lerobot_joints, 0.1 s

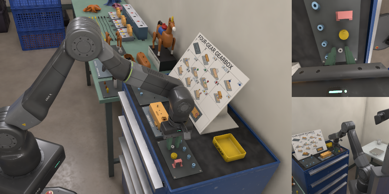R joints -27 47 69 0 64 82, 610 212 20, 0 0 -100, -82 -58 0, 24. Torso joints 499. Base. Camera 658 -455 771, -20 76 -62, 95 29 6
{"j1.pos": -27.4, "j2.pos": 47.3, "j3.pos": 68.7, "j4.pos": -0.1, "j5.pos": 63.8, "j6.pos": 82.3, "grip.pos": 21, "t1.pos": 498.7, "forward.pos": 0.0, "left.pos": 0.0, "turn_left.pos": 0.0}

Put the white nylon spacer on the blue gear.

{"j1.pos": -27.4, "j2.pos": 47.3, "j3.pos": 68.8, "j4.pos": -0.1, "j5.pos": 63.9, "j6.pos": 82.4, "grip.pos": 0, "t1.pos": 498.7, "forward.pos": -0.1, "left.pos": -0.1, "turn_left.pos": 0.0}
